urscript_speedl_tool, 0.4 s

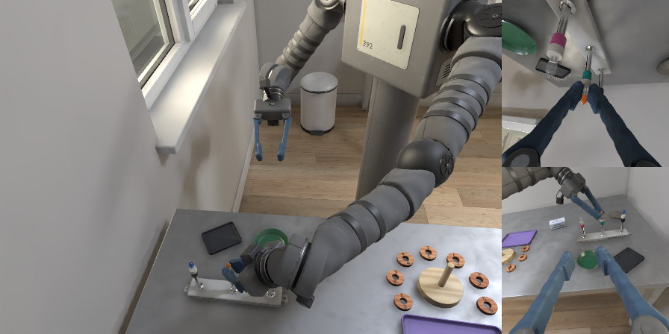R -6 594 704, -11 35 -93, -99 0 12, 38. L -100 669 416, -54 72 44, -63 0 -77, 8. Camera 1583, -6 67 74, 100 9 0

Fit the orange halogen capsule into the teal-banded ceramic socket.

speedl(in_tool([0.000, 0.000, 0.000, 0.00, 0.00, 0.00]), a=5) # right
rq_move(177) # right
speedl(in_tool([0.006, 0.000, 0.006, 0.00, 0.00, 0.00]), a=5) # left
rq_move(255) # left
